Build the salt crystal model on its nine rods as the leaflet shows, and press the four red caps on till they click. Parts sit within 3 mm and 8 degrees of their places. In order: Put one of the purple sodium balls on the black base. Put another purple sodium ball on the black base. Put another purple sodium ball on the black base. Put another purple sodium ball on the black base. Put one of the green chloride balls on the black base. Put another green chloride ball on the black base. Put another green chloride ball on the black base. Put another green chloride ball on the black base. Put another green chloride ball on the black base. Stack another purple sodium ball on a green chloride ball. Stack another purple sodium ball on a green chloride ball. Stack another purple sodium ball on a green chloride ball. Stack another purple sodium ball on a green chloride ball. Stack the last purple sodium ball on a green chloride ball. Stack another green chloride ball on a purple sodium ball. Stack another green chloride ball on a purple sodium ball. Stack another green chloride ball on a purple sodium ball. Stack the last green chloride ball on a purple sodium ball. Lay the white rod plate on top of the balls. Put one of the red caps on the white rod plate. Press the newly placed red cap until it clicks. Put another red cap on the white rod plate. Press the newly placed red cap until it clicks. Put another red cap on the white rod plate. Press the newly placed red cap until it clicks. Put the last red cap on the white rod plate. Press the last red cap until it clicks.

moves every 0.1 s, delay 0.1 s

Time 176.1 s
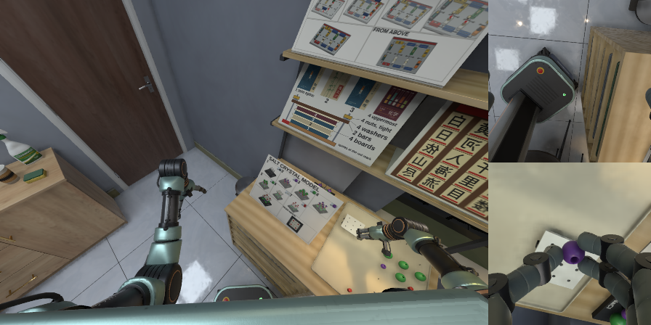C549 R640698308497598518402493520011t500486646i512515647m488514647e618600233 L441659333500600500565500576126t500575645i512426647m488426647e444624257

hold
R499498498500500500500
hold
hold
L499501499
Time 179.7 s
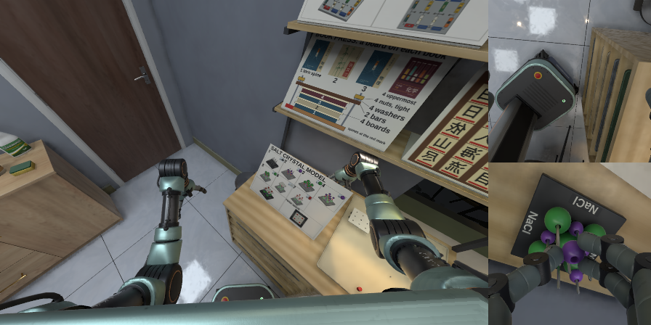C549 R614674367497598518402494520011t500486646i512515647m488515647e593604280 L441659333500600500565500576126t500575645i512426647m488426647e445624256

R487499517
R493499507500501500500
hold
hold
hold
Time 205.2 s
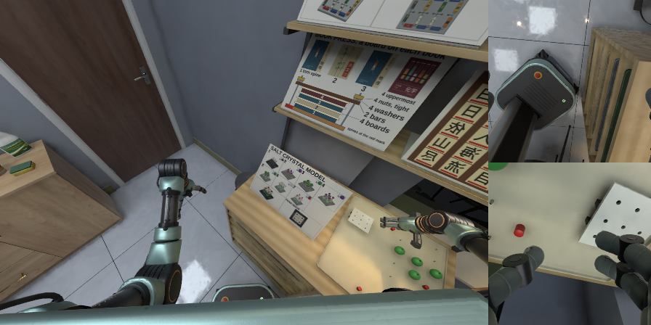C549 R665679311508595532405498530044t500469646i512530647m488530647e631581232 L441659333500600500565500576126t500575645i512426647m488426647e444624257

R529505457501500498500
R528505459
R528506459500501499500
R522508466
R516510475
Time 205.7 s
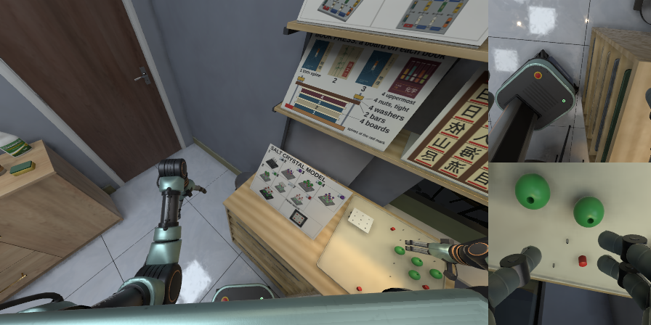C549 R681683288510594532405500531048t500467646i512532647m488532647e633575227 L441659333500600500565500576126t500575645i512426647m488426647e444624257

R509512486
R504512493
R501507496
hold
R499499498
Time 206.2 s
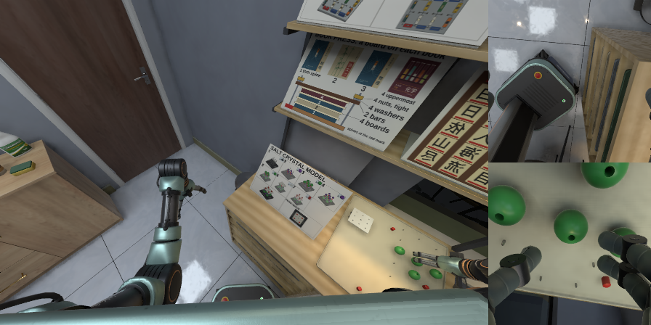C549 R687689281510594532405500531048t500467646i512532647m488532647e629584227 L441659333500600500565500576126t500575645i512426647m488426647e444624257

hold
R499499499
R499504500501500499500
R499509499t500502500i500499500m500499500
R498513499
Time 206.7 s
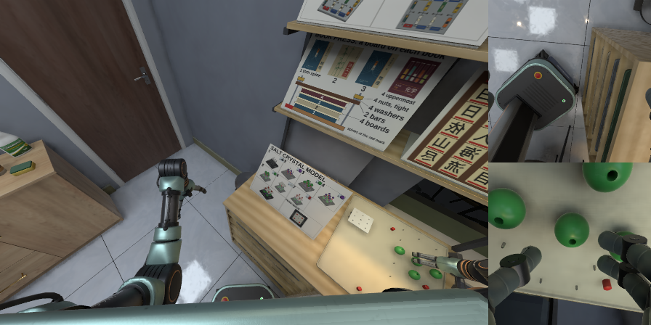C549 R687691281511594533405500531048t500467646i512532647m488532647e628585228 L441659333500600500565500576126t500575645i512426647m488426647e444624257

R499513499
R499513499t500505499i500497499m500496499
R499510499t500501500i500498500m500498500
R499505499
Rt500499500
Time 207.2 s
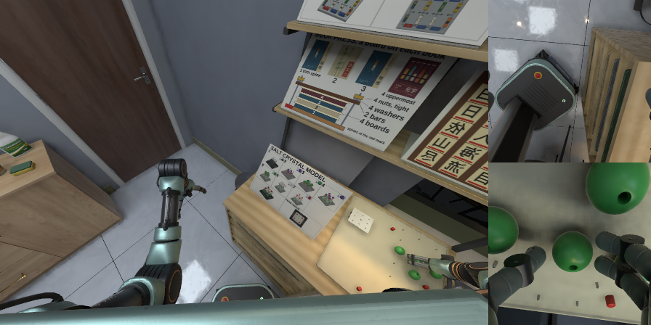C549 R686698281511594533405500531042t500471646i512529646m488529647e623593234 L441659333500600500565500576126t500575645i512426647m488426647e444624257

R499498499500500500500
Rt500505500i500496500m500495500
Ri500495500m500494500
Rt500505500i500495500m500494500
Rt500506500i500495500m500494500
Rt500506500i500495500m500494500
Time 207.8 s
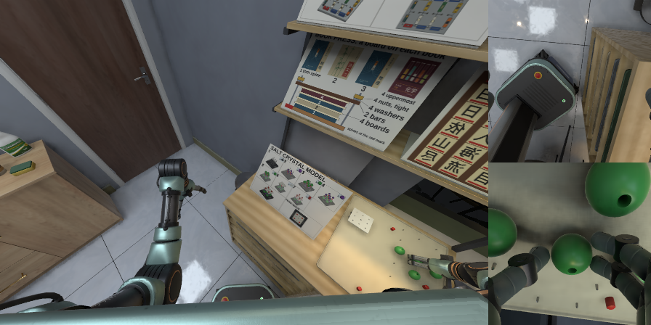C549 R686698281511594533405500531033t500475646i512525647m488524647e623594235 L441659333500600500565500576126t500575645i512426647m488426647e444624257

Rt500500499i500495500m500499500
R499499499t500503499i500499500m500497499
Rt500507498i500498499m500495498
R499498499t500509498i500497499m500494498
R499494499i500496499
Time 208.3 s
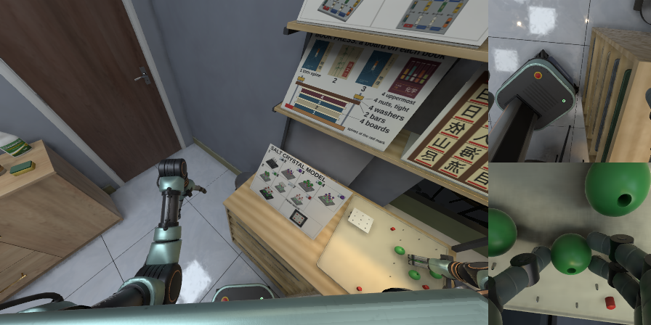C549 R687698281511594533405500531029t500476646i512522647m488523647e623594235 L441659333500600500565500576126t500575645i512426647m488426647e444624257

R500490499t500507498m500493498
R499483499t500506498
R498477500
R492475507
R485476516
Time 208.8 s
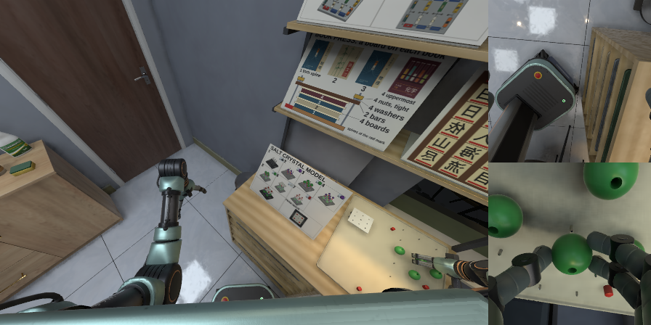C549 R687691281511594533405500531028t500477646i512522647m488523647e627587228 L441659333500600500565500576126t500575645i512426647m488426647e444624257

R477480528
R470485537
R468488541500501501500
R467488543
R466489543500502500500
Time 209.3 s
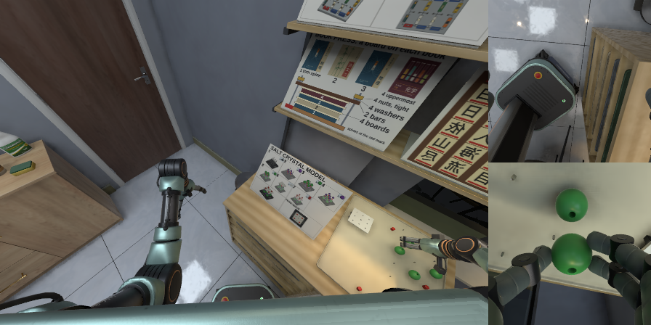C549 R675682297511594532405500531028t500477646i512522647m488523647e632576228 L441659333500600500565500576126t500575645i512426647m488426647e444624257

R467490541
R467489542501501500500
R468489541501501500500
R467489543500502500500
R467489542500502500500
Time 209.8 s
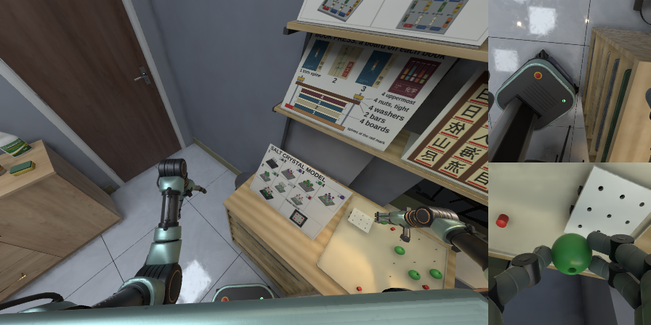C549 R657677321511594533406500533028t500477646i512522647m488523647e628587234 L441658333500600500565500576126t500575645i512426647m488426647e444624257

R467489542
R467490542501501500500
R467491542
R467492542500502499500
R466493543
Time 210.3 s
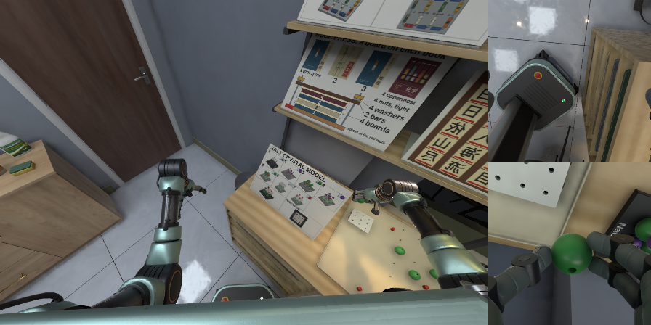C549 R640673345512594532407499536028t500477646i512522647m488523647e615602249 L441659333500600500565500576126t500575645i512426647m488426647e444624257

R467494542500501500500
R467495542500501500500
R466497542
R469499538501501500500
R473500534501501500500
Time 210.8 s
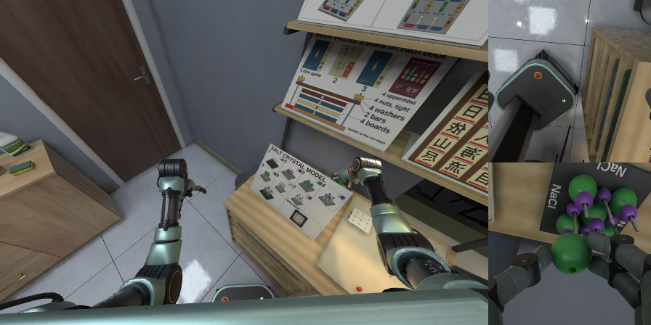C549 R622671368513594531407500538028t500477646i512522647m488523647e596608273 L441659332500600500565500576126t500575645i512426647m488426647e444624256

R481502523
R487503514
R494502505
hold
hold
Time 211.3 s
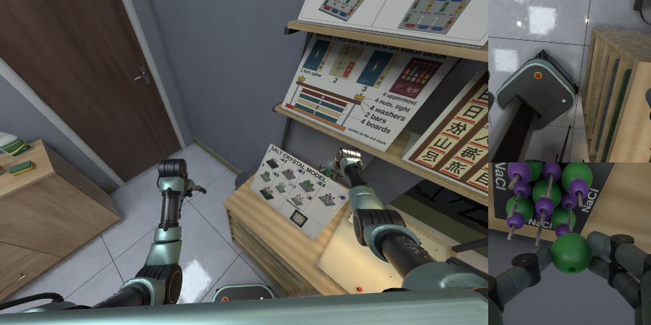C549 R613672380513594532408500538028t500477646i512522647m488523647e586604285 L441659332500600500565500576126t500575645i512426647m488426647e445624256

R500499498
hold
R500503499
R500506499
R499507499i500495498
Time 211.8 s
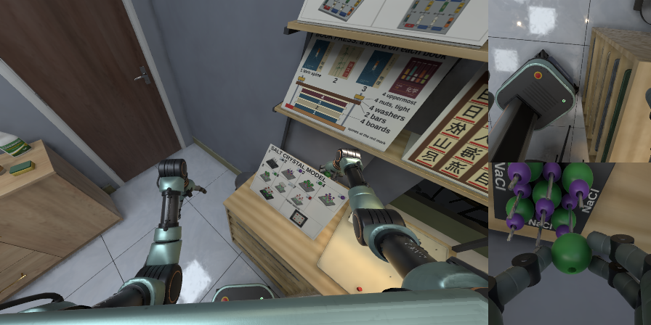C549 R613673381513594532408500539028t500477646i512522647m488523647e586604286 L441659332500600500565500576126t500575645i512426647m488426647e445624256

R499506498
R499507498
R499508498
hold
Rt500505499i500497499m500496499
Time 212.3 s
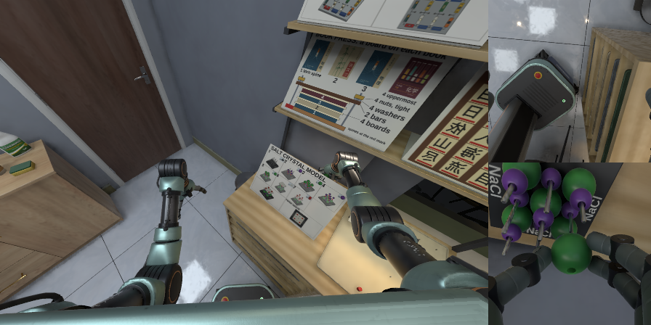C549 R613678381513594532408500538028t500477646i512522646m488523647e585603287 L441659332500600500565500576126t500575645i512426647m488426647e444624256

Rt500502500i500499500m500499500
R500499498t500499500i500501500m500501500
Rt500498500i500502500m500502500
Rt500497500i500503500m500503500
Rt500496500i500504500m500504500
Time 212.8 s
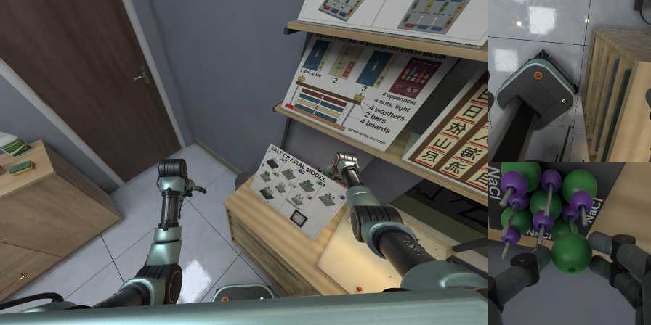C549 R613679380513594532408500538031t500476646i512523646m488524647e585603287 L441659332500600500565500576126t500575645i512426647m488426647e445624256

R499498499
hold
hold
Rm500500499
R499497498
R500490497
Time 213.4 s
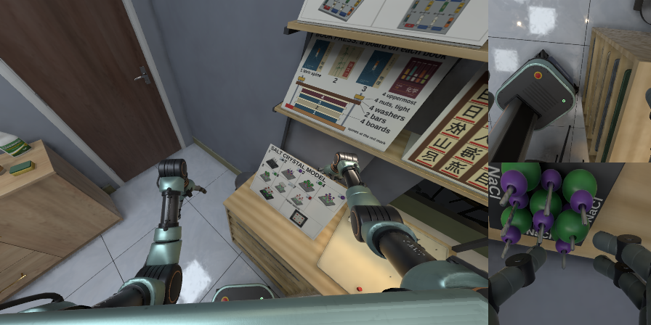C549 R613679380513594532408500539039t500472646i512527646m488528647e585603287 L441659332500600500565500576126t500575645i512426647m488426647e444624256

R504484494
R512485483500502500500
R521490470500504500500t500499499
R528495461500507500500
R533497456500511500500i500501500m500501500
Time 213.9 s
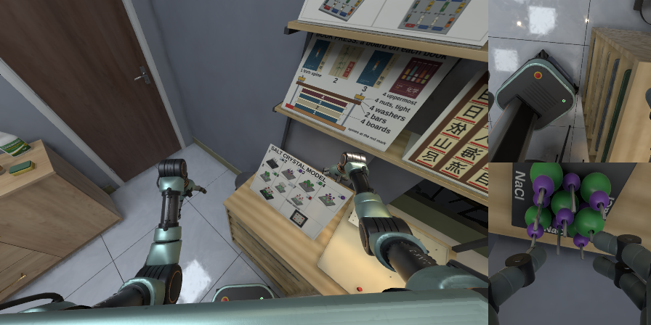C549 R618673374514594531409500541039t500471646i512527646m488528646e591607278 L442659332500600500565500576126t500575645i512426647m488426647e445624256

R533499456500514500500t500499500
R534500455500516500500i500502500m500501500
R533501456500517500500
R532502456500517500500t500499500m500501500
R532503456500517500500
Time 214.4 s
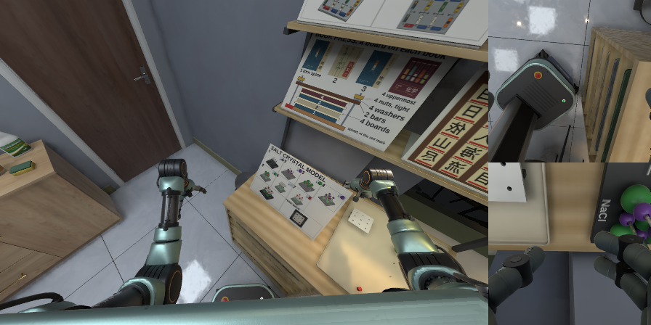C549 R637673350522594527423500564041t500470645i512529647m488529646e607608257 L441659333500600500565500576126t500575645i512426647m488426647e444624257

R533503456500516500500t500498500i500501500m500501500
R533504456500516500500t500499500m500501500
R532504457500516500500t500499500i500501500m500502500
R533504455499517500500i500501500
R532504457500517501500t500499500i500502500
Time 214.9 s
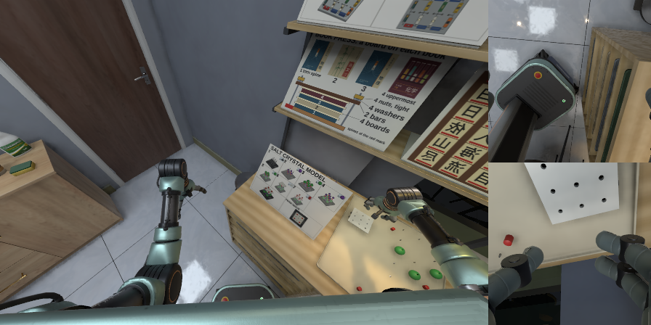C549 R655676326530594519447500585044t500469645i512530647m488530646e620598241 L441659333500600500565500576126t500575645i512426647m488426647e444624257

R532504456500517500500t500499500
R532504456500516500500t500498500m500501500
R533504455500517500500
R533504457500517500500
R533504456499516500500
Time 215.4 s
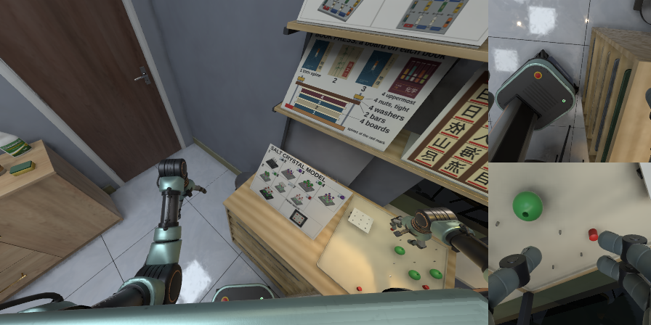C549 R673679302533594509476500597047t500467645i512532647m488531646e629584232 L441659333500600500565500576126t500575645i512426647m488426647e444624257

R533504456500516500500i500501500m500501500
R533505456500514500500
R532505458500510500500
R527507464500506500500
R519509472
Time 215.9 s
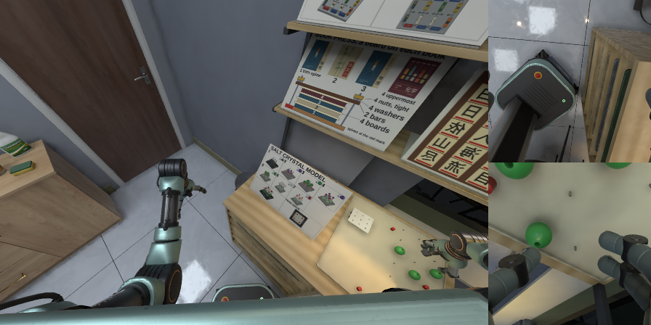C549 R692682279534594499503500600048t500467645i512532647m488532646e631579230 L441659333500600500565500576126t500575645i512426647m488426647e444624257

R511512483
R505513492500500499500
R501508496
hold
hold
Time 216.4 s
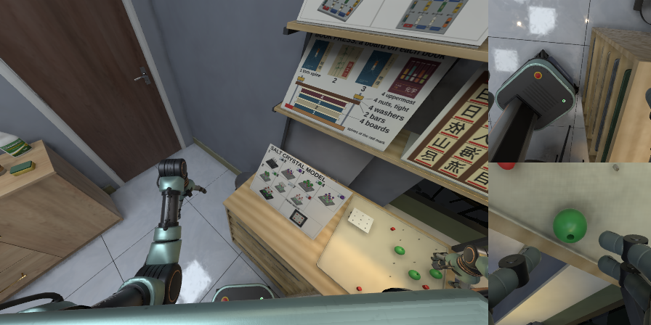C549 R698689270534594499505500600049t500467645i512532647m488532646e628586231 L441659333500600500565500576126t500575645i512426647m488426647e444624257

R499504499
R499510499
R498513499t500503500i500497500m500498500
R498513500m500497500
R499512500i500498500m500498500
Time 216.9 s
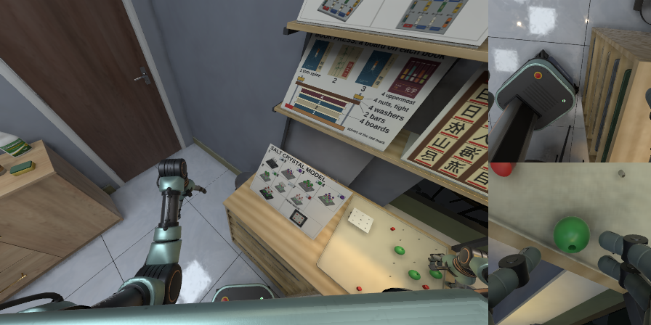C549 R698693270534594498505500600048t500467645i512532647m488532646e625591234 L441659333500600500565500576126t500575645i512426647m488426647e444624257

R499510499t500505499i500496499m500496499
R499506498t500501500i500499500m500499500
R499501499t500504500i500496500m500497500
Rt500498501i500501501m500500501
hold
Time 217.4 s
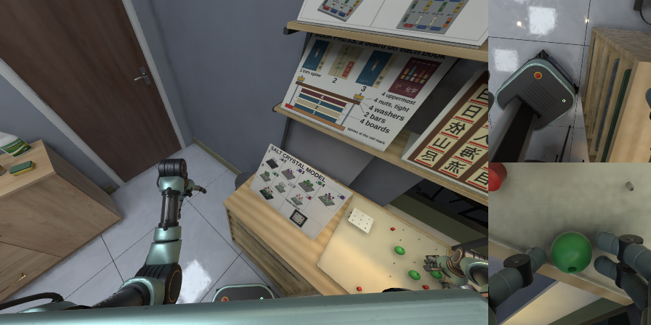C549 R698698270534594498505500600040t500472645i512528646m488528646e622596239 L441659333500600500565500576126t500575645i512426647m488426647e444624257

hold
Rt500505500i500494500m500495500
Ri500494500
Rt500506500i500494500m500495500
Rt500505500i500494500m500495500
Rt500501500i500499500m500495500
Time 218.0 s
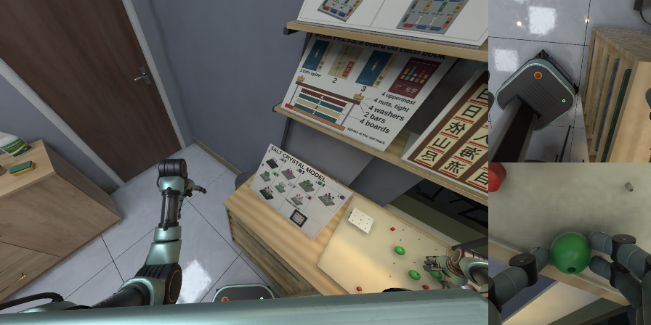C549 R698698270534594498505500600031t500476646i512523647m488523647e622596239 L441659333500600500565500576126t500575645i512426647m488426647e444624257

Rm500495500
Rt500505498i500496498m500498499
Rt500508498i500494498m500498499
R499496499t500506498i500496499m500499499
R499492499m500498499
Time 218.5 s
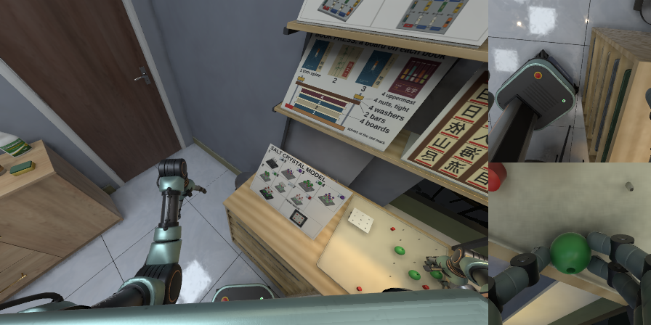C549 R698698270534594498505500600029t500476646i512522647m488522647e622596239 L441659333500600500565500576126t500575645i512426647m488426647e444624257

R499486498m500497499
R499479499t500505499
R496475504
R489474512i500495499
R480478522500497500500
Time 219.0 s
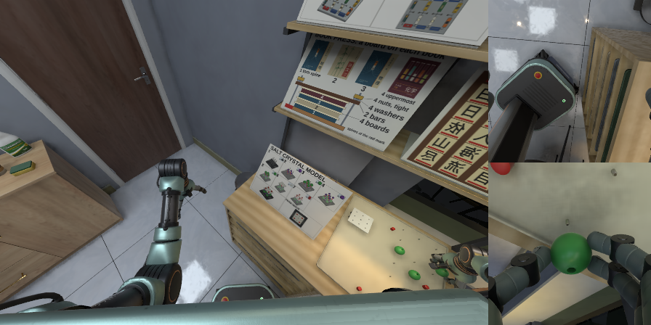C549 R697689272535594498505500600029t500477646i512523647m488522647e627588232 L441659333500600500565500576126t500575645i512426647m488426647e444624257

R472483533500493500500m500496499
R468487539500490501500t500506498
R467488542500488501500
R467489542500486500500
R468489541500486500500
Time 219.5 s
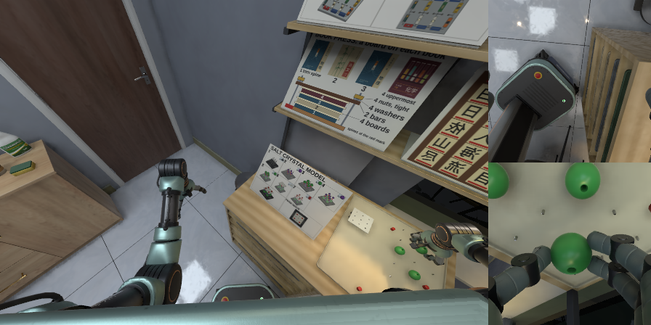C549 R681681292534594504488500599028t500477645i512522647m488522647e630581231 L441659333500600500565500576126t500575645i512426647m488426647e444624257

R467489542500486500500
R466488543501485500500
R466489543501485500500i500494499
R467489541500486500500
R466489543500486500500
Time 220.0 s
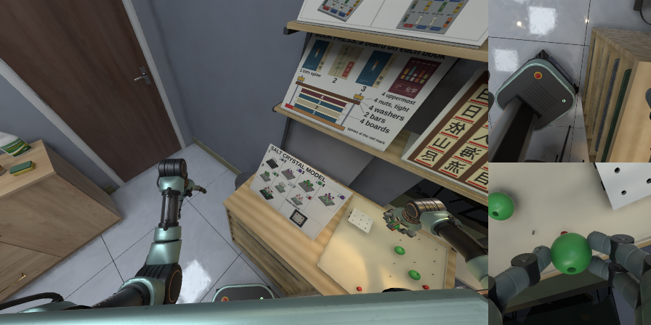C549 R664676316532594513462500592028t500477645i512522647m488522647e626589236 L441659333500600500565500576126t500575645i512426647m488426647e444624257

R467489543501486500500
R467490542501486500500
R467491542500485500500
R468493541500486500500
R467494542500486500500
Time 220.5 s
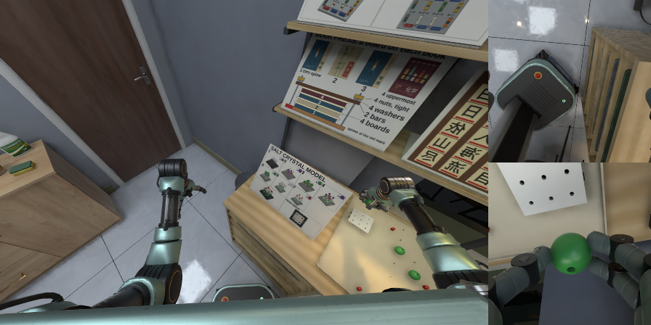C549 R646671340527594521438500579028t500477645i512522647m488522647e615602249 L441659333500600500565500576126t500575645i512426647m488426647e444624257

R466495543500486499500
R466496543501487499500
R468498541501490500500
R471499537500494500500
R478502528500497500500
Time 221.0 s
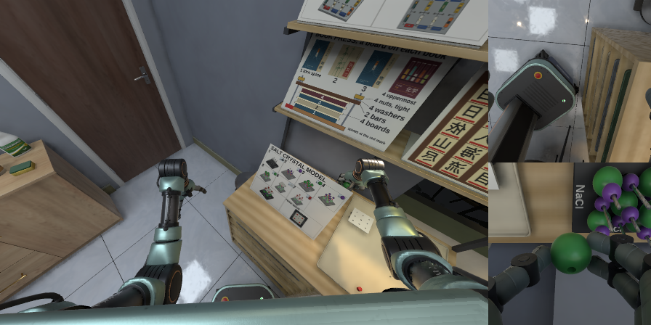C549 R629670363521594527422500563028t500477645i512522647m488522647e600608268 L441659332500600500565500576126t500575645i512426647m488426647e444624256

R484505518
R491505508
hold
hold
R500499498
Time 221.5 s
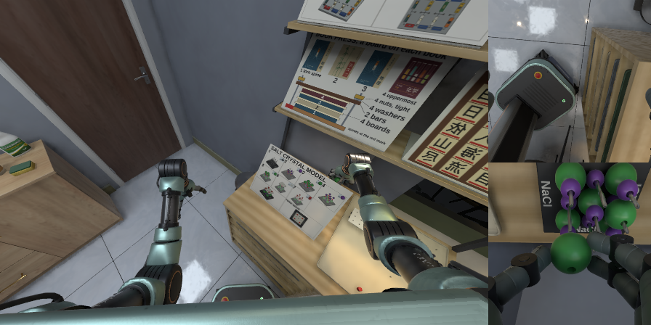C549 R623672371521594527421500561028t500477645i512522647m488522647e592607278 L441659332500600500565500576126t500575645i512426647m488426647e444624256

hold
R499501499
R499503499
R499505498
R500505498
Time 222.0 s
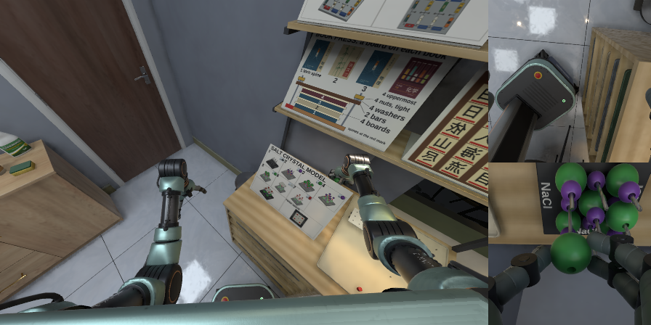C549 R623674371521594527421500561028t500477645i512522647m488522647e592607278 L441659332500600500565500576126t500575645i512426647m488426647e444624256

R500505498
R499505499
R499506499
R499507499
R499505498
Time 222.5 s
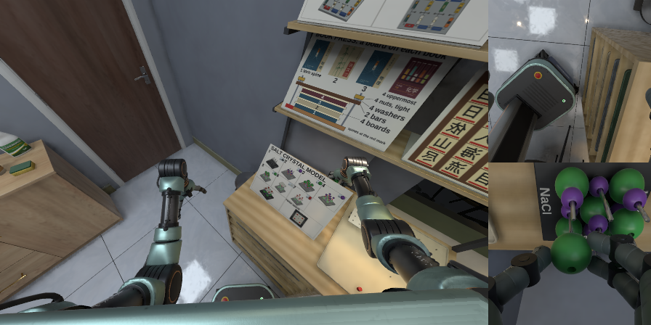C549 R624678371521594527421500561028t500477645i512522647m488522647e591607279 L441659332500600500565500576126t500575645i512426647m488426647e445624256

hold
Rt500503499i500497499m500498499
Rt500499500i500499500m500499500
Rt500498500i500502500m500501500
Rt500497500i500503500m500503500
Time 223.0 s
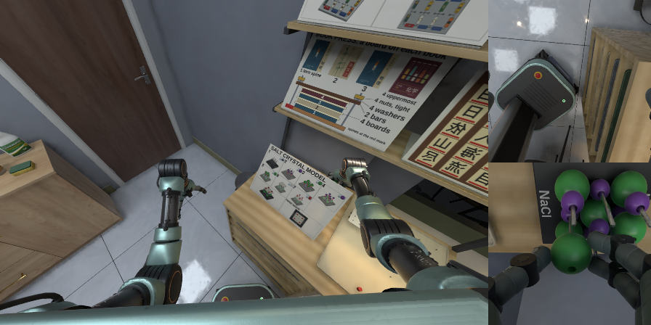C549 R623679370521594527421500561030t500476645i512523647m488523647e590607279 L441659332500600500565500576126t500575645i512426647m488426647e444624256

R500499499t500496500i500504500m500504500
Ri500504500m500504500
hold
Ri500501499
R499493498
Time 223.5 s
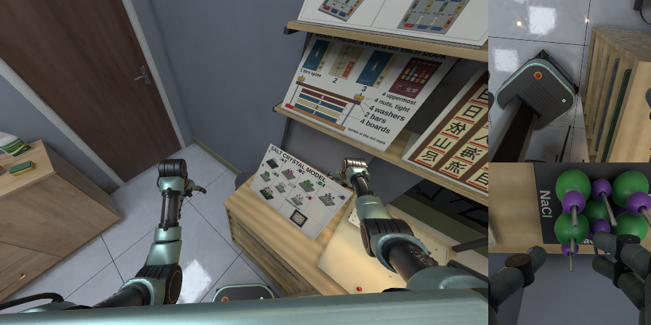C549 R624679371521594527421500561039t500472646i512528647m488527647e590607280 L441659332500600500565500576126t500575645i512426647m488426647e444624256

R499485497
R505483489500499500500
R514487476500498500500
R521492463500496500500t500499500i500501500m500501500
R525497454499492500500
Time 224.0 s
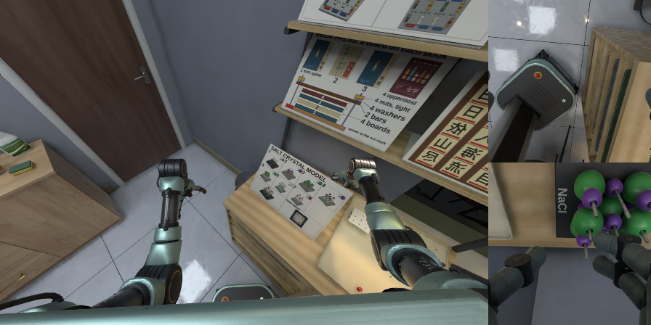C549 R628673364520594527420500560039t500472646i512528647m488528647e595608272 L442659332500600500565500576126t500575645i512426647m488426647e445624256

R527500451499488501500t500499500i500501500m500501500
R528502452499487501500t500499500
R528503453499487501500t500499500i500501500m500501500
R528504452499487501500
R528505452498487501500t500498500i500502500m500502500
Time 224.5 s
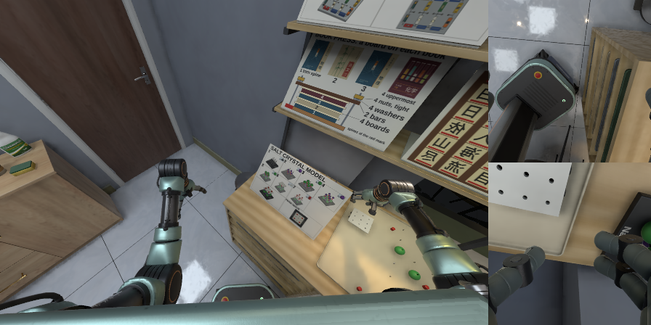C549 R642675338513595529409500541042t500470646i512529647m488529647e615603248 L441659333500600500565500576126t500575645i512426647m488426647e444624257

R528505453498487501500
R529506452499487501500i500502500
R528507452499487501500t500499500m500501500
R526507452498487500500t500499500m500502500
R526506451498487500500t500499500i500501500
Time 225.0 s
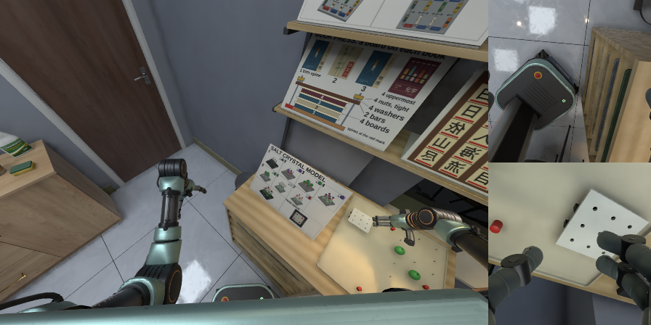C549 R658679312505596529402500517045t500468646i512531647m488531647e629583233 L441659333500600500565500576126t500575645i512426647m488426647e444624257

R524505452499487501500t500498500i500501500
R523505451499487501500i500501500
R521505448499487500500t500499500
R518503449499489500500
R516504451499492500500
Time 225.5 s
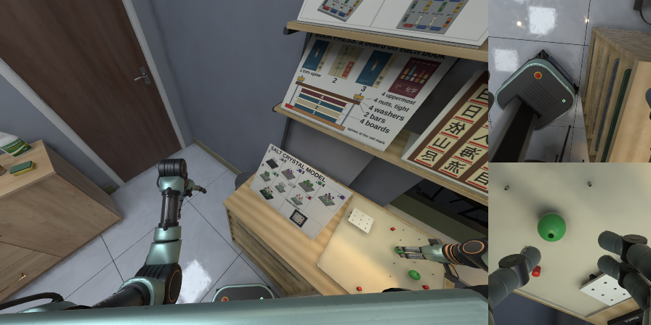C549 R671683286498596527400500494048t500467646i512532647m488532647e634570228 L441659333500600500565500576126t500575645i512426647m488426647e444624257

R512506460499495500500
R507509470
R504512483
R501510492
R499505497
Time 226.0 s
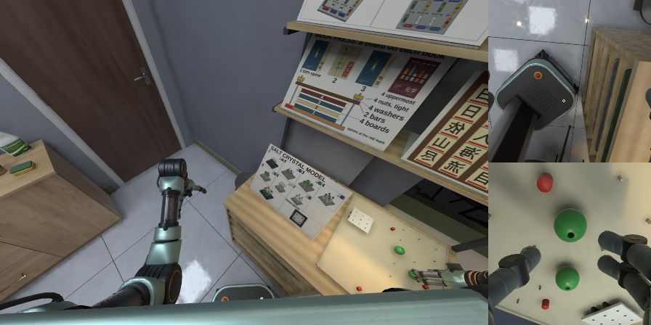C549 R676688270496597526401499488048t500467646i512532647m488532647e633573223 L441659333500600500565500576126t500575645i512426647m488426647e444624257

R499500499500500499500
hold
R499498499
R500501499
R500506499
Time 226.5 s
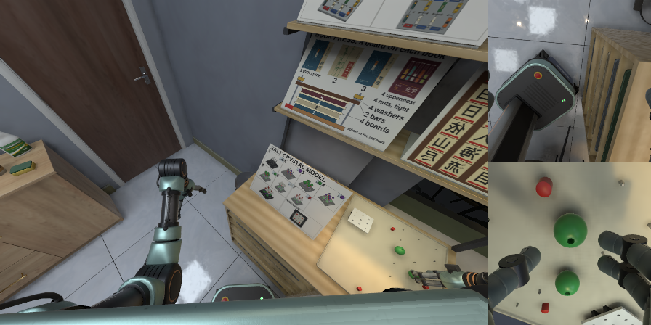C549 R676689269497597526401500487048t500467646i512532647m488532647e632575222 L441659333500600500565500576126t500575645i512426647m488426647e444624257

R499511499t500502500i500498500m500498500
R498513499t500506499i500496499m500496499
R499513499t500501500i500499500m500499500
R499511499t500504499i500496499m500496499
R499508499t500500501i500499500m500499500
